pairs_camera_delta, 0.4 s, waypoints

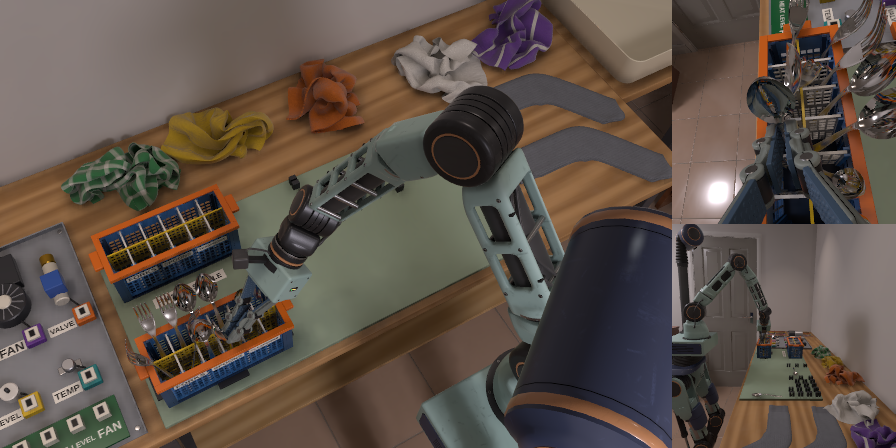R -177 184 1230, -52 73 44, -62 -68 39, 5. Base. Camera 2134, 2 -51 -86

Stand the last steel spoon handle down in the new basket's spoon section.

grip=+10 | base forward=+0 left=+0 turn_left=+0.0
